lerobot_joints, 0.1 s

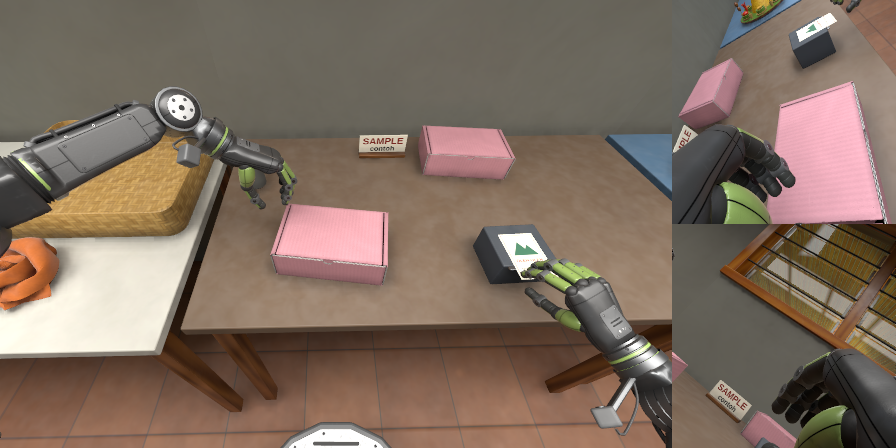R joints -36 30 29 112 139 -38 -102, 375 -354 114, 78 33 -53, 46 28 84, 25, tips 15 27 125, 21 67 125, 4 67 125, -12 67 122, -27 69 109. L joints 83 41 -84 79 117 -62 -43, 531 127 171, -10 -10 -99, -27 96 -7, 31, tips 15 -24 125, 21 -70 125, 4 -70 125, -12 -70 122, -27 -73 109. Torso joints 425. Base. Head 0 49. Camera 100 -1 592, 66 0 -75, 0 -100 0
{"right_j1.pos": -35.6, "right_j2.pos": 30.3, "right_j3.pos": 29.3, "right_j4.pos": 111.7, "right_j5.pos": 139.3, "right_j6.pos": -38.0, "right_j7.pos": -102.1, "right_grip.pos": 26, "right_thumb_x.pos": 15.2, "right_thumb_y.pos": 27.0, "right_thumb_z.pos": 124.6, "right_index_x.pos": 21.0, "right_index_y.pos": 67.0, "right_index_z.pos": 125.1, "right_middle_x.pos": 4.0, "right_middle_y.pos": 67.2, "right_middle_z.pos": 125.3, "right_ring_x.pos": -12.3, "right_ring_y.pos": 67.2, "right_ring_z.pos": 121.6, "right_little_x.pos": -27.4, "right_little_y.pos": 69.4, "right_little_z.pos": 109.4, "left_j1.pos": 83.2, "left_j2.pos": 41.2, "left_j3.pos": -84.0, "left_j4.pos": 78.8, "left_j5.pos": 116.8, "left_j6.pos": -62.5, "left_j7.pos": -42.8, "left_grip.pos": 32, "left_thumb_x.pos": 14.7, "left_thumb_y.pos": -23.7, "left_thumb_z.pos": 124.5, "left_index_x.pos": 21.1, "left_index_y.pos": -69.6, "left_index_z.pos": 125.1, "left_middle_x.pos": 3.9, "left_middle_y.pos": -70.0, "left_middle_z.pos": 125.0, "left_ring_x.pos": -12.4, "left_ring_y.pos": -70.1, "left_ring_z.pos": 121.8, "left_little_x.pos": -27.2, "left_little_y.pos": -72.8, "left_little_z.pos": 109.5, "t1.pos": 425.3, "forward.pos": 0.0, "left.pos": 0.0, "turn_left.pos": 0.0, "pan.pos": 0.1, "tilt.pos": 48.7}

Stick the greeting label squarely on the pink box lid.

{"right_j1.pos": -35.5, "right_j2.pos": 23.3, "right_j3.pos": 32.0, "right_j4.pos": 112.5, "right_j5.pos": 139.2, "right_j6.pos": -35.7, "right_j7.pos": -104.3, "right_grip.pos": 27, "right_thumb_x.pos": 15.3, "right_thumb_y.pos": 26.6, "right_thumb_z.pos": 124.9, "right_index_x.pos": 21.0, "right_index_y.pos": 67.2, "right_index_z.pos": 125.3, "right_middle_x.pos": 4.0, "right_middle_y.pos": 67.3, "right_middle_z.pos": 125.6, "right_ring_x.pos": -12.3, "right_ring_y.pos": 67.7, "right_ring_z.pos": 121.6, "right_little_x.pos": -27.4, "right_little_y.pos": 69.8, "right_little_z.pos": 109.4, "left_j1.pos": 83.1, "left_j2.pos": 37.9, "left_j3.pos": -82.1, "left_j4.pos": 70.3, "left_j5.pos": 120.3, "left_j6.pos": -71.9, "left_j7.pos": -54.8, "left_grip.pos": 33, "left_thumb_x.pos": 14.5, "left_thumb_y.pos": -23.3, "left_thumb_z.pos": 124.8, "left_index_x.pos": 21.1, "left_index_y.pos": -69.6, "left_index_z.pos": 125.5, "left_middle_x.pos": 3.9, "left_middle_y.pos": -70.8, "left_middle_z.pos": 124.8, "left_ring_x.pos": -12.5, "left_ring_y.pos": -70.1, "left_ring_z.pos": 121.8, "left_little_x.pos": -27.2, "left_little_y.pos": -73.4, "left_little_z.pos": 109.5, "t1.pos": 425.4, "forward.pos": 0.0, "left.pos": 0.0, "turn_left.pos": 0.0, "pan.pos": 0.1, "tilt.pos": 48.7}
